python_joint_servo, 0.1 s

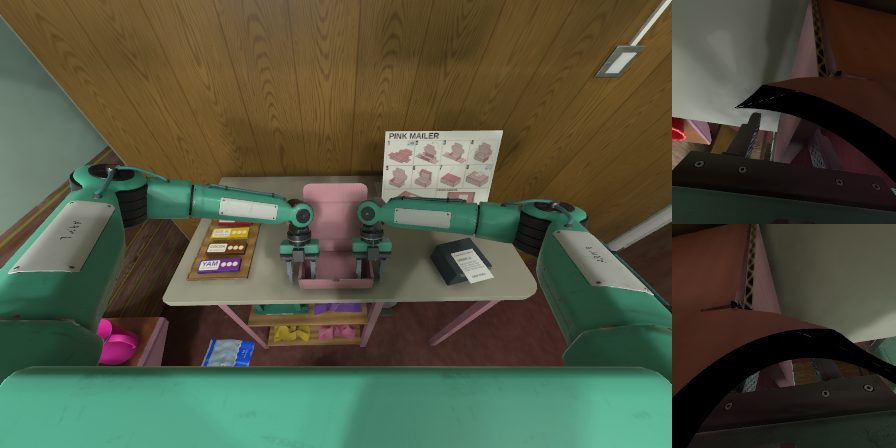R joints 70 28 -98 92 102 -89 62, 444 -104 877, -55 0 -83, 1 -100 0, 56. L joints 82 26 -115 94 112 -75 60, 441 104 873, -53 -1 -85, 2 -100 1, 56. Torso joints 721. Base. Head 0 50. Camera 121 0 1508, 65 0 -76, 0 -100 0
right.servo_j([1.227, 0.494, -1.708, 1.602, 1.786, -1.551, 1.080])
right.gripper.move(0.056)
left.servo_j([1.437, 0.456, -2.010, 1.635, 1.954, -1.309, 1.054])
left.gripper.move(0.056)
torso.move(0.721)
base.move(0.000, 0.000, 0.000)
head.move(0.001, 0.871)

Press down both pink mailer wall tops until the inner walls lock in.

right.servo_j([1.214, 0.473, -1.713, 1.553, 1.817, -1.582, 1.047])
left.servo_j([1.413, 0.439, -2.010, 1.582, 1.997, -1.349, 1.017])
torso.move(0.719)
